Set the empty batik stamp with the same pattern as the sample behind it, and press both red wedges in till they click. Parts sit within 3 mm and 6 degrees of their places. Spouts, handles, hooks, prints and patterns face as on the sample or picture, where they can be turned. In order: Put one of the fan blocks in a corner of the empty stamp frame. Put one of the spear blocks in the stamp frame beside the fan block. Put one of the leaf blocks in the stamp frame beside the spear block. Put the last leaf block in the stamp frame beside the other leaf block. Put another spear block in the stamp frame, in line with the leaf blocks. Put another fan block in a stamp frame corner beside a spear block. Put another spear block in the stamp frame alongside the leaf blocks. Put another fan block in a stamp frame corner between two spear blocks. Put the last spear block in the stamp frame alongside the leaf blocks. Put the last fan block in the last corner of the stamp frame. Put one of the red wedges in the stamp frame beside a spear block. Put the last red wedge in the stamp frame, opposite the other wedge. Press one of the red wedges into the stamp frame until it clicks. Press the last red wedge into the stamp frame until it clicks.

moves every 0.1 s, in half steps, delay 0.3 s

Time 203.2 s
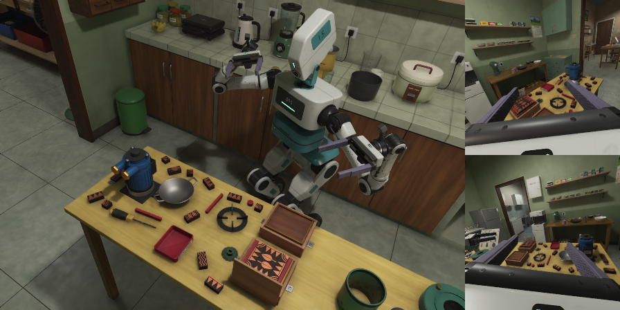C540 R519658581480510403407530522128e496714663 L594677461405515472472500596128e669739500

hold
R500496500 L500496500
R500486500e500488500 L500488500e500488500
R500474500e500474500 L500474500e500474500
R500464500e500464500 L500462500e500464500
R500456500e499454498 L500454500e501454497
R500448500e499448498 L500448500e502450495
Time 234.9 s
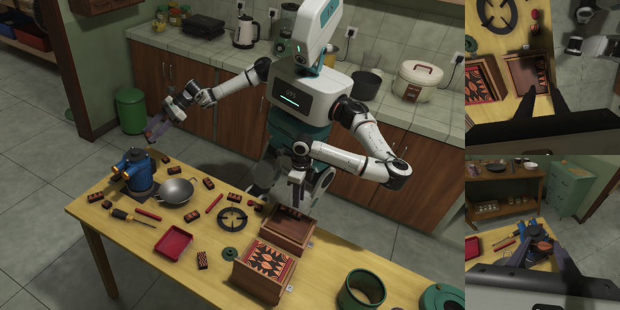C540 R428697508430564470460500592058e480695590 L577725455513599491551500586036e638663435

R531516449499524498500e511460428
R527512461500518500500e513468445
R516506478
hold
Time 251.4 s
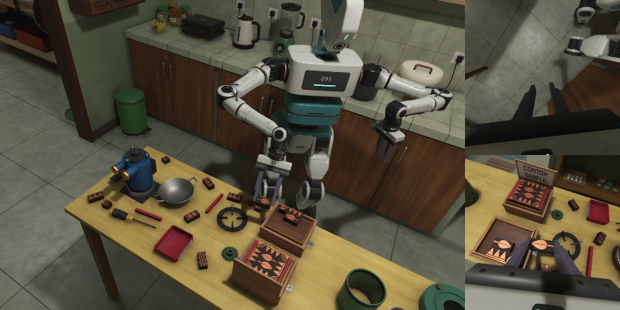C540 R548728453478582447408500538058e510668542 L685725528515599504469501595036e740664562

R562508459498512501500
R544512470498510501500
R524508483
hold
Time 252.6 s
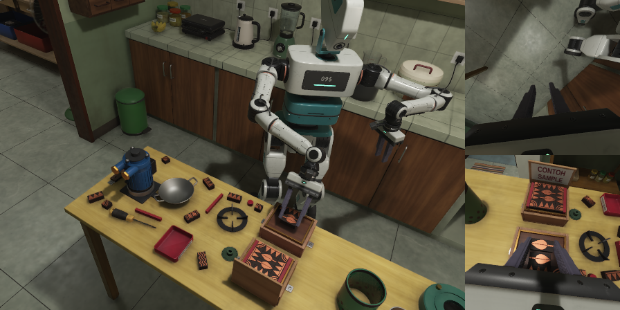C540 R567736440470582451414500551058e537671529 L685725528515599505469500595036e741664562

R500518500
R500514500500500500510
R500506500500500500507
hold
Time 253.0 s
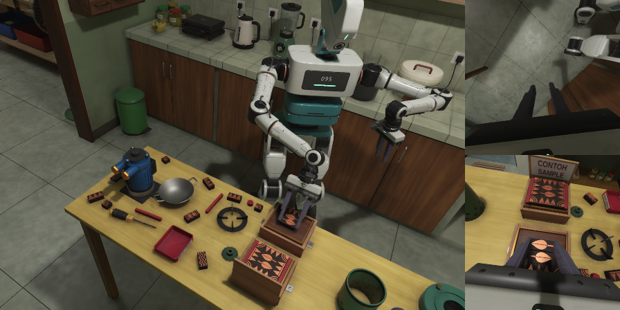C540 R567740441470582451414500551058e538673530 L685725528515599505469500595036e741664562

hold
hold
hold
hold
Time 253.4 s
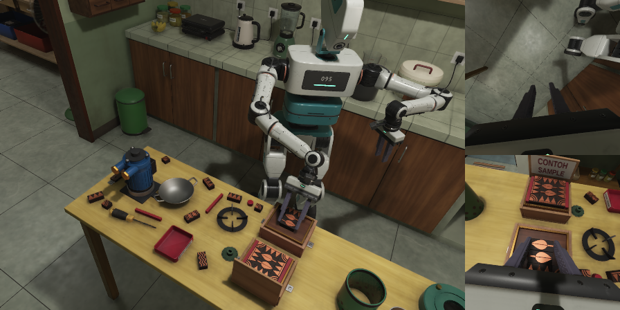C540 R567740441470582451414500551066e538673530 L685725528515599504469500595036e741664562

hold
R500490500 L494500489499496503540
R500480500 L486500479498490507540
R501472497 L479498471497486510540
R502468495498496501482 L475498464494482513535
R506472492496490501500 L470498456493478515500
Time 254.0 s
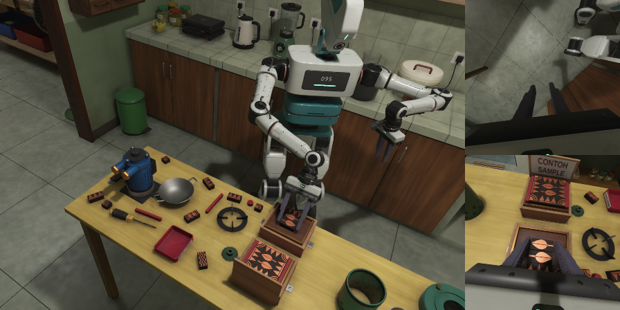C540 R567739441470582451414500551065e538673530 L684725527513599504467501594036e740664561

R509482488496486501500 L465498449491474518500
R512490485494482502500 L463498443490472518500
R511494483494480502500 L464500439487472517500
R512496485494480502500 L462500439485472518500
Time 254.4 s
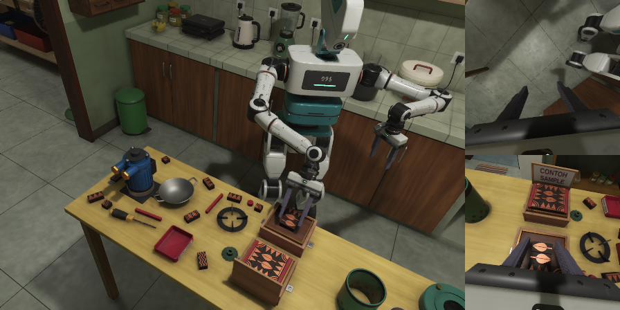C540 R568733440472581448412500547065e536670530 L678724518503600501453500588078e738665558

R512496485492482503500 L462500439485470518500
R514496485492482503500 L463500437484470516500
R514496485494480502500 L463500437482472515500
R512496485494480502500 L463502437482472515500
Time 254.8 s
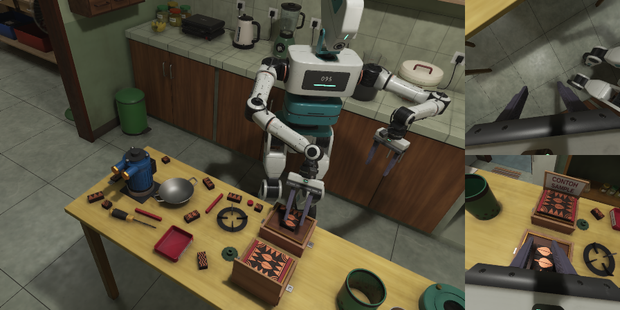C540 R571732436479578441406500534047e533670530 L670724505490599491435500576078e736667556

R512498485494482502500 L465504436481472513500
R514498485494482500500 L467506435481472513500
R512498485494482500500 L467506437481470511500e481508481
R512498487494480500500 L467508437480470509500
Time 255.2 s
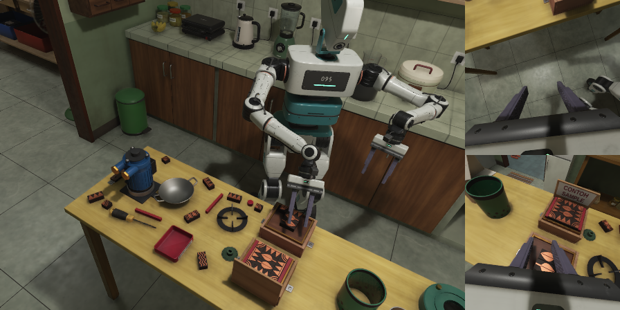C540 R574731433487575435402500520047e531670531 L662724491483596476419500559078e732669552

R514500487494480500500 L467506435478472510500
R514500487494482500500 L467510437478472510500
R512500487494482500500 L469510437477472508500
R512500487493480498500 L469510437479470505500
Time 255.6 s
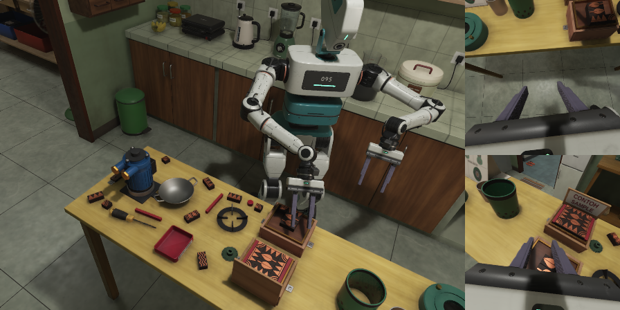C540 R576730430496572430400500505047e529671532 L654726477482589459408500540078e727672547

R512502485493482498500 L470510438478470503500
R512500487493482498500 L473512442478472503500
R513500489494484500500 L477512447480476503500
R509500490496488499500 L481508458484480501500
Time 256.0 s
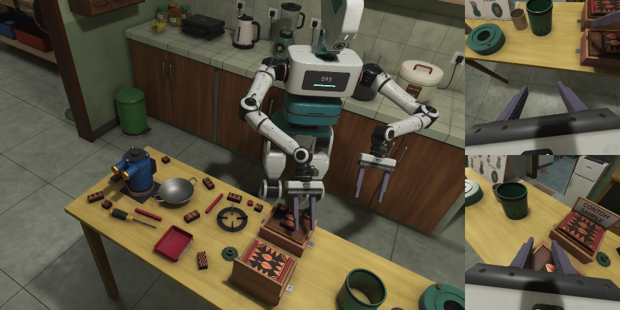C540 R579731427507568427400500491047e527673533 L647728463489581442402500518078e717678541

R508500493497490499500 L485506469487484500500
R503500497497494499500 L492502482
L498500494497498499500
hold
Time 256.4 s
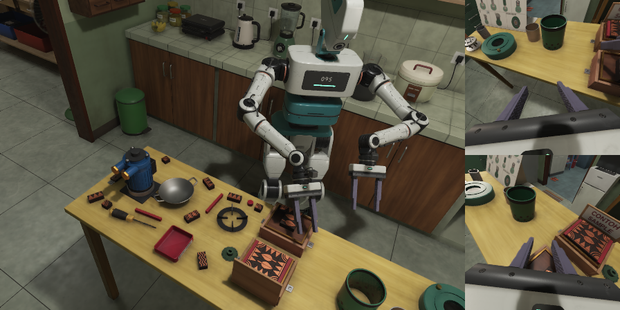C540 R582731424515565426402500480047e526673533 L642731452499572431400499501078e707682537

hold
R500500500
B500500495
B500500486
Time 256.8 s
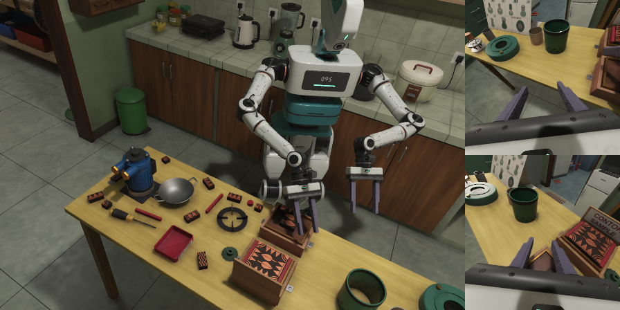C540 R582731424517564425402500479047e526674533 L642731451501571429400500499078e706682537

B500500476
R496500501 L498500501 B500500468
B500500459
R498500501 L498500501 B501500451
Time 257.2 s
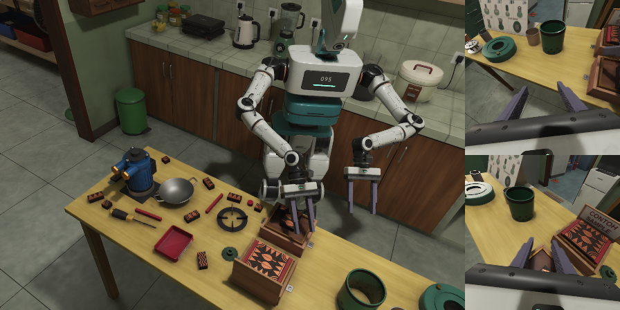C540 R575731426514564425402500483047e523674537 L635731450498571429400500503078e703682533

B501500443
L497500499 B500500437
R498500501 B500500431
B500500427
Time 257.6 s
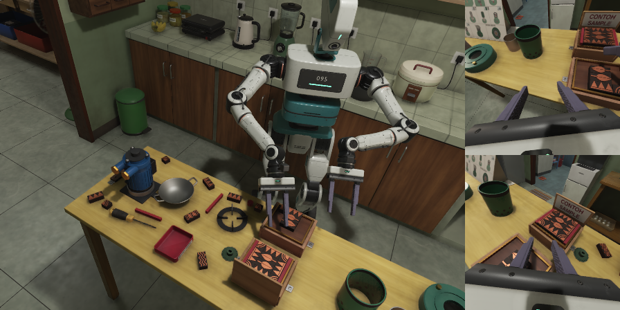C540 R547731434502564423400500497047e512674551 L610731448488571430402500518078e689682521

B500500424
R500500500 B500500422
B500500420
L498500501 B500500420
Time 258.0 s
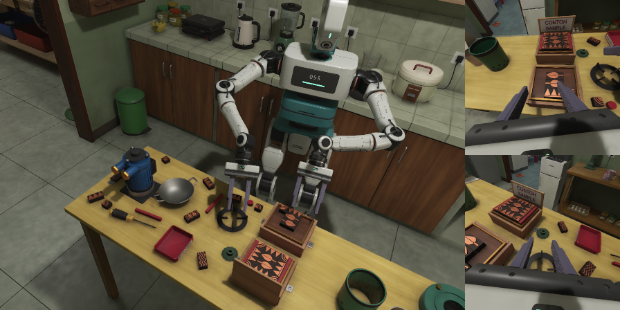C540 R508731453486564425402500519047e500674576 L573731454473571435408500539078e666682507

B501500422
B501500425
L502500499 B500500429
B500500433
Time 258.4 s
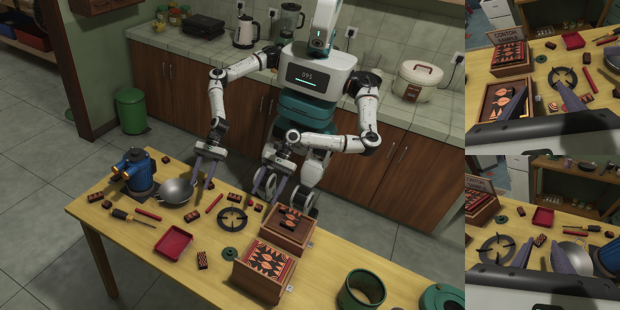C540 R471731484468564430409500542047e493674605 L535731469458571443420500560078e638682498

B500500439
B500500446
R501500497 B500500454
L502500499 B500500462
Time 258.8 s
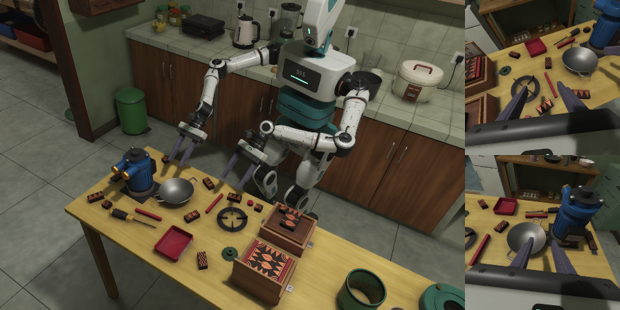C540 R447730517454564439420501560047e494673631 L506731488447571453434500575078e613682496

R501500497 B500500470
L501500497 B500500479
B500500490
R501500497 L503500497
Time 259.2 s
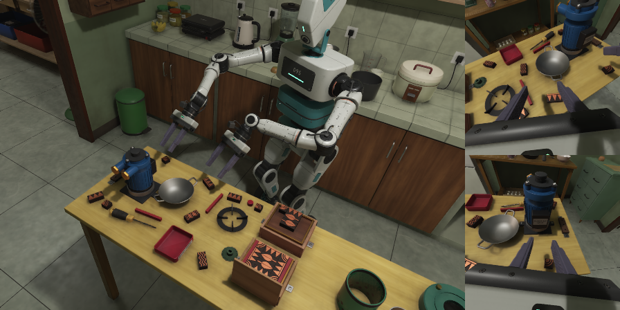C540 R436730538447564445428501569047e496674645 L491731503442571460444500583078e598682497

hold
hold
hold
R499516503 L497516503
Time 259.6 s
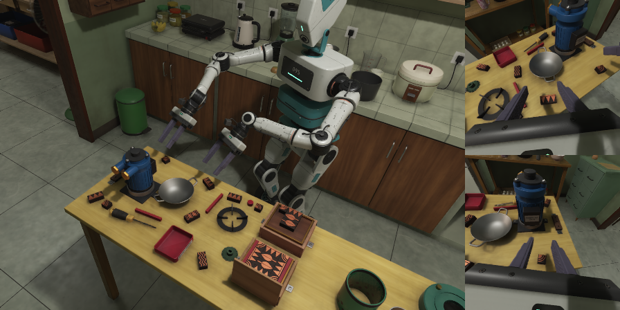C540 R435730541446564446429500571047e497674647 L490731504441571461445500584078e597682497

R498534505 L495534504
R494552508 L494552506
R494558508 L490558508500502500500
R494558508 L490558508
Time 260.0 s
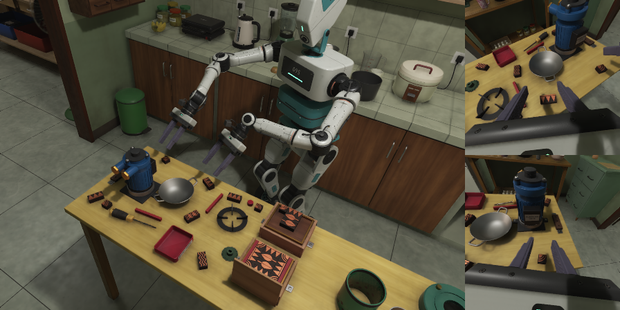C540 R435734541446564446429500571047e497675647 L489734505441571461445500584078e596684498

R496548508 L493548505
R498528505 L498528505
hold
R500500500500502500500 L500500500
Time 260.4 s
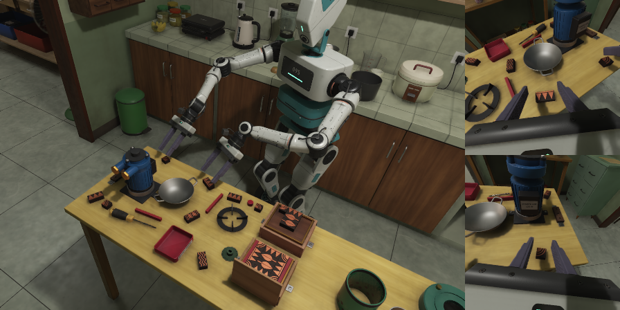C540 R434746543446564446429500571047e499682646 L487746506441571462446500584078e595690501

hold
hold
L499512498
L499524498
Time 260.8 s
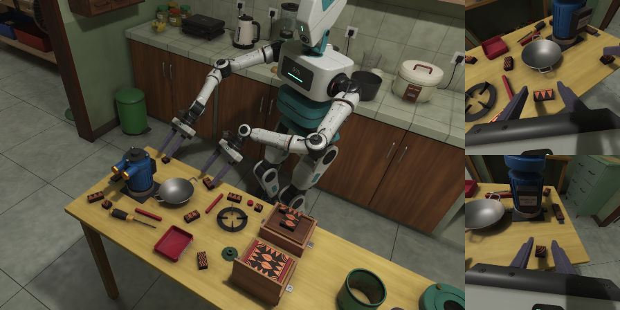C540 R434747543446564446430500571047e499682646 L487747507441571462446500584078e595690501

L500528500
L500526500
L501522502
L501514502
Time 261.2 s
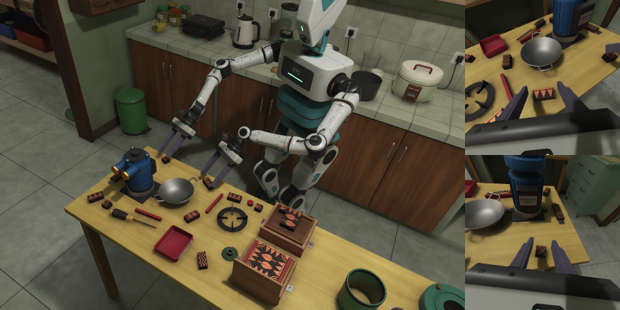C540 R434747543446564446430500571047e499682646 L487752506441571462446500584078e595692502

L500506500
hold
hold
L500500500500500500460
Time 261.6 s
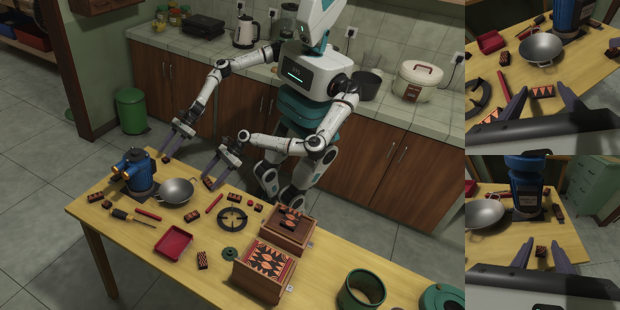C540 R434747543446564446430500571047e499682646 L487755506441571462446500584078e595694503

L500500500500500500460
L500500500500500500460
hold
L500500500500500500460
L500500500500500500490
L500500500500500500490
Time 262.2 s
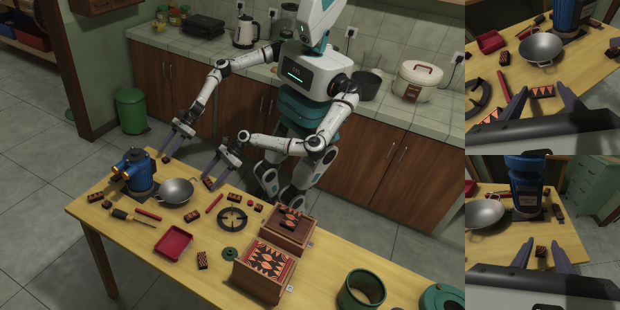C540 R434747543446564446430500571047e499682646 L487755506441571462446500584059e595694503

L500500500500500500490
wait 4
L502482499
L504464494
L517456481500498500500
L535458467500494500500e529474467
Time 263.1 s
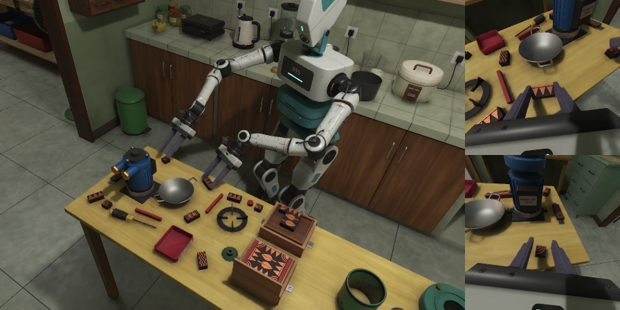C540 R434747543446564446430500571047e499682646 L487754506441571462446500584059e595693503

L552460450500490500500
L563464438500488500500
L571466431500488500500
L576468427500486500500
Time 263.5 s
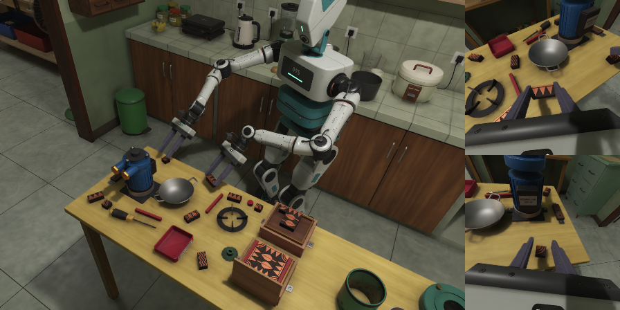C540 R434747543446564446430500571047e499682646 L495744499442571459442500582059e602688496

L575468425500486500500
L576470427499486498500e569470472
L575470425499486498500e570468476
L577472424500486500500e572472481
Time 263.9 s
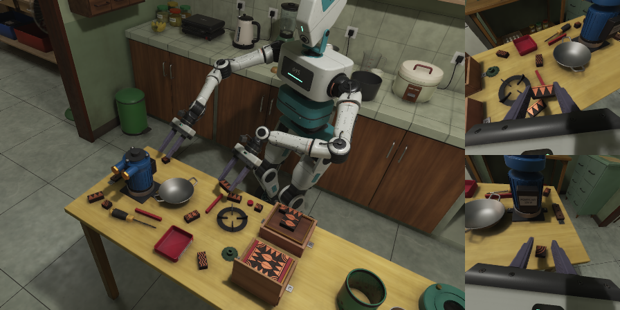C540 R434747543446564446430500571047e499682646 L511737484446570454435500576059e617684488

L577476424500486500500e573474485
L578478426500486500500
L578480426500486500500
L579482424500486500500
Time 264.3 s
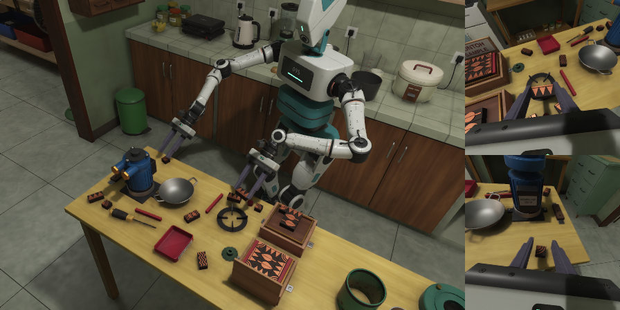C540 R434747543446564446430500571047e499682646 L528731467451570448427500569059e633678483

L581494423499486498500
L579502424499486498500
L575508429500486500500
L569510436500486500500
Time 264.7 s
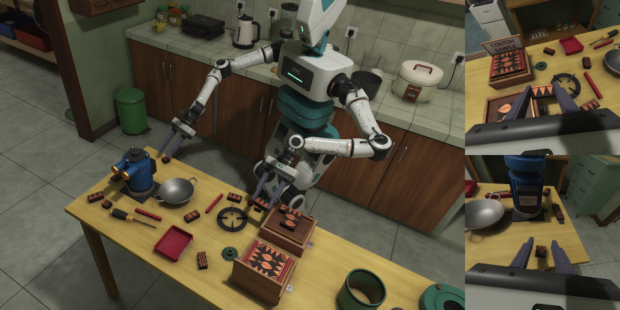C540 R434747543446564446430500571047e499682646 L545728450457571444421500561059e649673483

L556512447500490500500
L541514460499492498500
L522508479
L506502494
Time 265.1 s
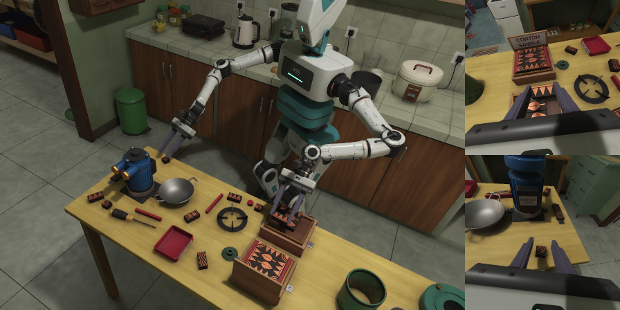C540 R434747543446564446430500571047e499682646 L560730436462571440415500553059e659670485

hold
hold
R500512500500498500500 L498516501501500502500
R500524500500496500500 L498530501
R500526500 L501528502
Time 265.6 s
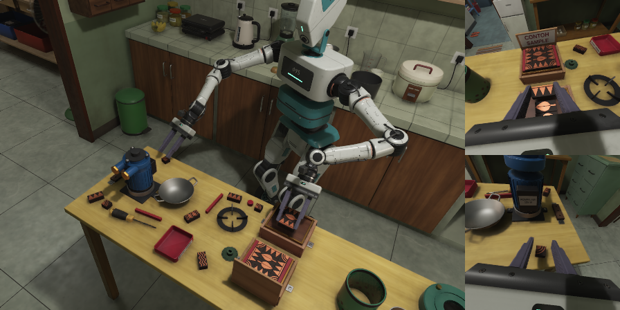C540 R434747543446564446430500571047e499682646 L563731433464571439414501551059e660670485

R500518500 L502518506
R502516499 L502516506e497496499
R500516500 L501518502
R500512500 L499516498
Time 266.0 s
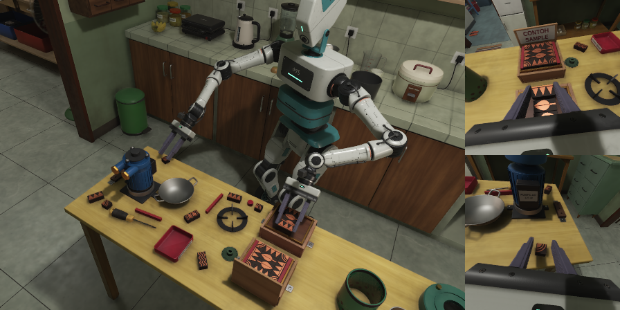C540 R433752543446564445429500570047e500685645 L563736434464571439414500551059e660671485

R500508500 L500514500
L500506500
hold
hold
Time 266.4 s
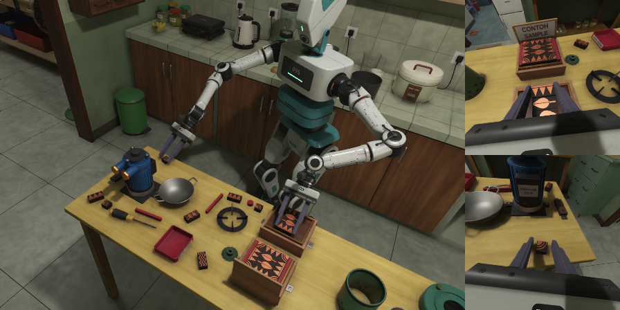C540 R434755543447564445429500570047e501686644 L563740434464571439414500551059e659671485

R500500500500500500460 L500500500500502500510
R500500500500500500460 L500500500500502500507
R500500500500500500460
hold
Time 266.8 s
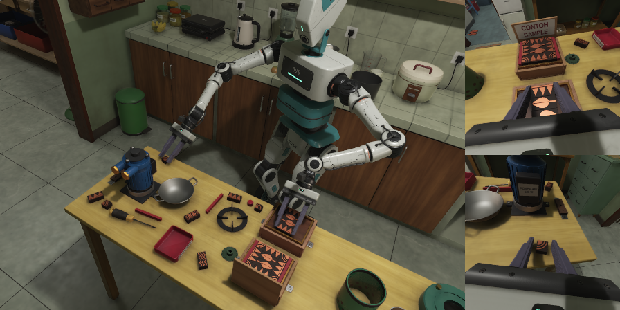C540 R434755543446564445429500570047e501686644 L563740434463571440414500552059e659671485

R500500500500500500471
hold
hold
hold
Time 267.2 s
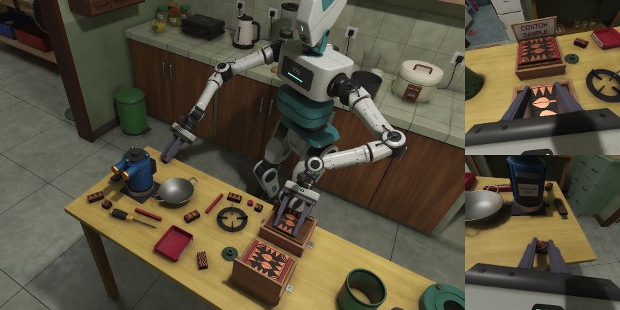C540 R434755543446564445429500570028e501686644 L563740434463571440415500552066e659671485

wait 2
R500492500 L501484502
R500484500 L500468506
R498476501 L496462525502502499500
R500472500e491480505 L491468548504506499504
R500466500 L486478570503510497500
R502460499 L482488589505512496500
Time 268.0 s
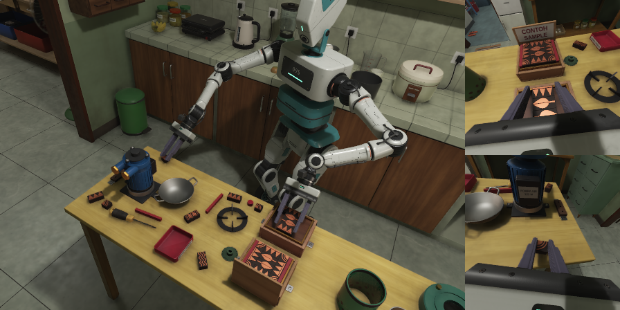C540 R434752543446564445429500570028e500685645 L563735437463571440415500553066e661669485

R500456500 L477494599507512495500
R500456500 L479496603507514495500
R500456500 L479498605507514495500
R500454500 L480500607507514495500
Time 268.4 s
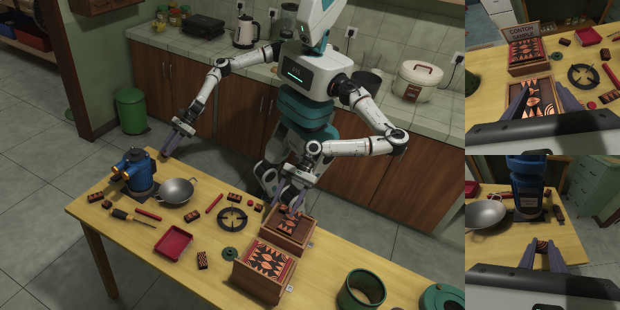C540 R434743543446564445429500570028e498680647 L559731455460574446420500559070e660669485

R500454500 L480504607506514494500e463512492
R500456500 L479506605506514494500e452512491
R500456500 L479508605505514496500
R500456500 L479510605505514496500
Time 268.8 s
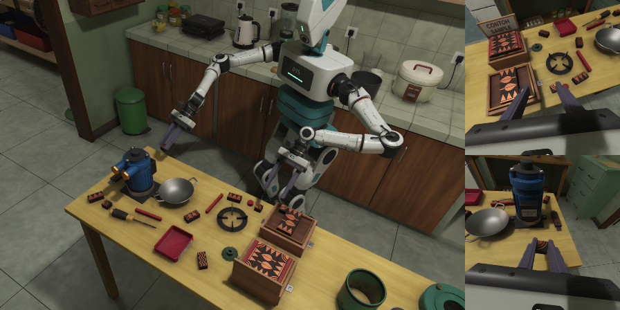C540 R434733543446564445429500570028e497675649 L555731478457578454426500568070e654672484

R500454500e495470504 L481510604506514494500
R499454498 L481510604506514494500
R500456500 L481510604506512494500
R500456500 L480512607506514494500e412528516
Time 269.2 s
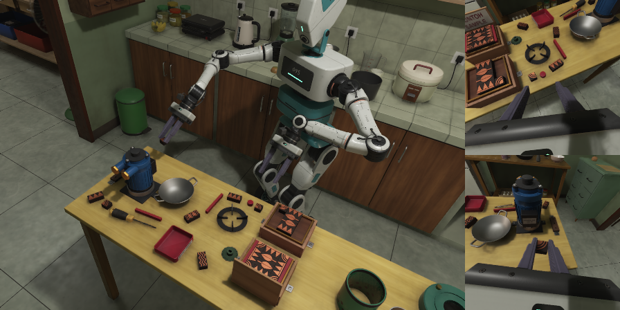C540 R434723543446564445429500570028e496670650 L551733502456581462434500575070e641677483

R500454500 L479514605504514494500e410526521
R500456500 L481514604504514494500e411528529
R500456500 L481514604506514494500e412530539
R498456501 L481514604506514492500e411524544
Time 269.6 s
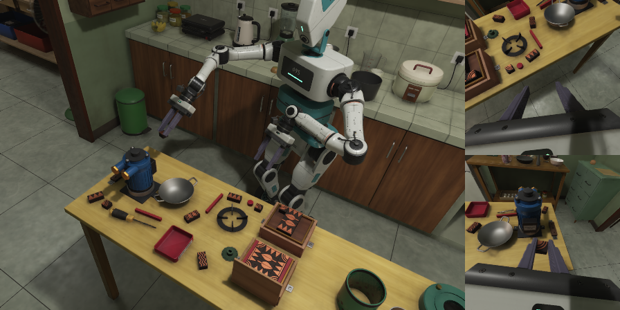C540 R434714543446564445429500570028e495665651 L546735525456584469442500582070e622683486

R498454501 L481516604504514492500e408504545
R500456500 L481516604504514494500e406484547
R500458500 L483516603504514494500e412484552
R500462500 L483516603504514494500e417484561
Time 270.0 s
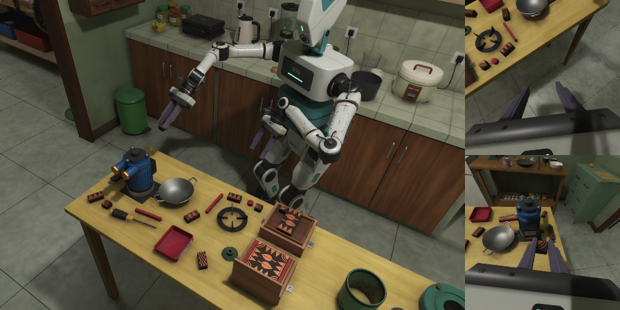C540 R434704543446564445429500570028e495660651 L542739548458588476451500587070e602688496

R500466500 L481518604504514492500e424486567
R500476500 L483518603504514492500e436500571
R500488500 L483518597504514494500e450510568
L486516587504512494500
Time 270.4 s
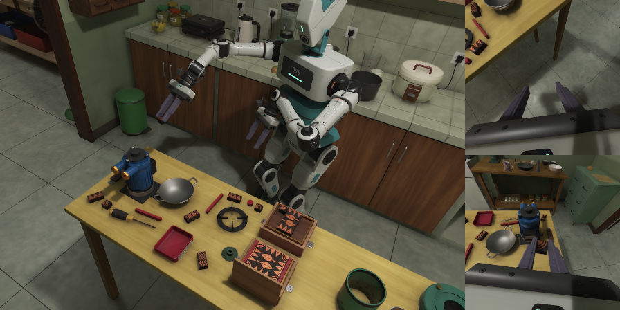C540 R434695543446564445429500570028e495656651 L538742571461590482460500592070e583684510

L489512572504510494500
L491510554503508497500
L493506530
hold
